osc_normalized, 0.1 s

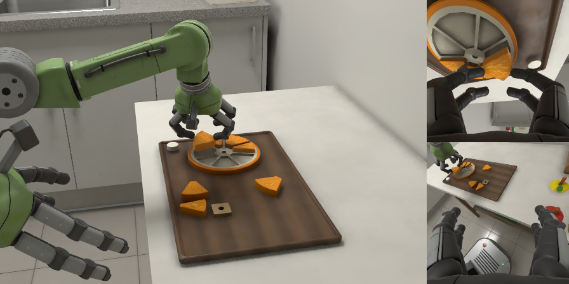R 332 -45 173, 53 57 -63, 65 -75 -13, 126, tips 18 -74 147, 18 74 147, -18 74 147, -18 -74 147. L 452 445 58, 7 45 -89, -99 15 -1, 39, tips 18 27 131, 18 -29 131, -18 -23 129, -18 23 129. Camera 522 -519 518, -5 89 -45, 100 4 -2

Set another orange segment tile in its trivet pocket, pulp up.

[0.000, 0.000, 0.000, 0.000, 0.000, 0.000, -1.00, 0.000, 0.000, 0.000, 0.000, 0.000, 0.000, 0.000, 0.000, 0.000, 0.000, 0.000, 0.000, 0.000, -0.001, -0.024, -0.006, 0.014, -0.012, 0.61, 0.000, 0.000, 0.000, 0.000, 0.000, 0.000, 0.000, 0.000, 0.000, 0.000, 0.000, 0.000]
